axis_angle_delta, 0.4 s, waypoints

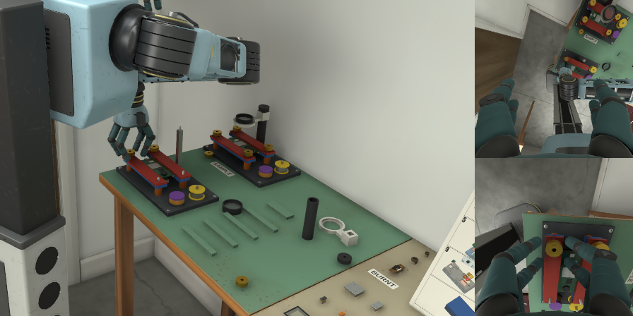R 333 55 69, 0 0 -100, 95 -31 0, 33, tips 19 -25 131, 19 24 131, -19 24 131, -19 -24 131. L 397 108 438, 0 0 -100, 0 -100 0, 112, tips 19 66 131, 19 -66 131, -19 -66 131, -19 66 131. Base. Camera -737 -825 759, 79 42 -45, 50 -86 8

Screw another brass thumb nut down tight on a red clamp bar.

right position: 1.5 -0.5 0.0; rotation: 0.00 0.00 1.00 60.8; gripper: 2.7; thumb: 0.0 0.5 0.0; index: 0.0 -0.5 0.0; middle: 0.0 -0.6 0.0; ring: 0.0 0.5 0.0
left position: 0.0 0.0 0.0; rotation: 0.20 -0.93 -0.31 0.1
base: 0.0 0.0 0.0
